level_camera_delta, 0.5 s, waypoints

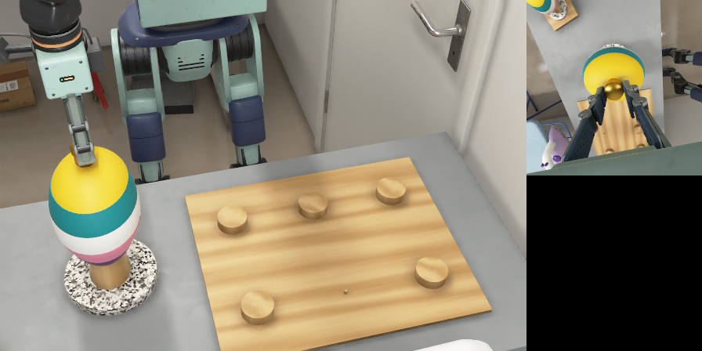R -259 743 798, 0 100 1, -30 0 95, 32. Base. Camera 1065, 0 71 70, 100 0 0

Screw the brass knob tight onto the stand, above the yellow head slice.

R497502499500622502468 B500500500
